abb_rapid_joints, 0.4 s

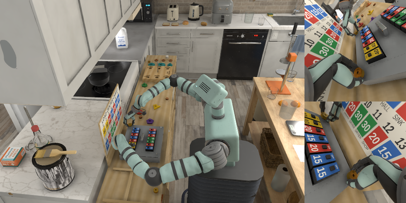R joints 89 63 -83 91 90 -50 43, 620 -187 912, 1 0 -100, 90 44 0, 21, tips 13 21 104, 20 55 105, 5 55 105. L joints 77 38 -53 72 106 -73 -1, 618 59 912, 0 0 -100, -44 90 0, 19, tips 13 -23 104, 18 -57 108, 5 -52 105. Torso joints 207. Base. Camera 231 1020 2012, 15 -80 -58, -99 -15 -4
T_ROB_R: MoveAbsJ [89.1,63.1,-83.0,91.0,89.6,-50.3,42.6], vmax, fine, tool0;
T_ROB_R: g_MoveTo 20.7;
T_ROB_R: Set_thumb [13.5,21.3,104.4];
T_ROB_R: Set_index [20.2,54.7,104.9];
T_ROB_R: Set_middle [5.3,54.6,104.6];
T_ROB_L: MoveAbsJ [77.3,38.4,-52.7,72.2,105.6,-73.0,-0.9], vmax, fine, tool0;
T_ROB_L: g_MoveTo 19.2;
T_ROB_L: Set_thumb [12.7,-22.9,103.6];
T_ROB_L: Set_index [18.2,-57.2,108.0];
T_ROB_L: Set_middle [5.0,-52.3,104.8];
Set_torso [207.0];
Set_base [0.0,0.0,0.0];

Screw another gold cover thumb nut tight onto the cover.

T_ROB_R: MoveAbsJ [88.9,63.1,-82.9,91.0,89.6,-50.3,42.5], vmax, fine, tool0;
T_ROB_R: g_MoveTo 5.8;
T_ROB_R: Set_thumb [14.5,30.8,101.9];
T_ROB_R: Set_index [18.7,50.2,103.4];
T_ROB_R: Set_middle [5.3,51.1,103.1];
T_ROB_L: MoveAbsJ [77.2,38.3,-52.8,72.7,105.4,-73.0,-0.7], vmax, fine, tool0;
T_ROB_L: g_MoveTo 4.2;
T_ROB_L: Set_thumb [12.1,-29.4,101.6];
T_ROB_L: Set_index [18.2,-53.7,107.5];
T_ROB_L: Set_middle [5.0,-48.2,102.8];
Set_base [0.1,0.0,0.0];
